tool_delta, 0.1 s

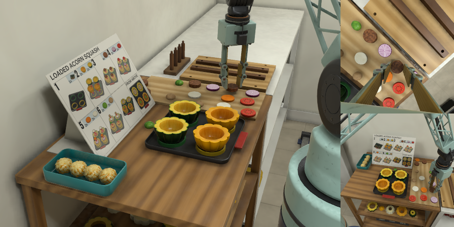R 242 652 1467, 0 100 0, 96 0 27, 48. Base. Camera 713, 0 48 88, 100 0 0

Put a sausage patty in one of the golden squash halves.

R474483479500500500498 B500500500
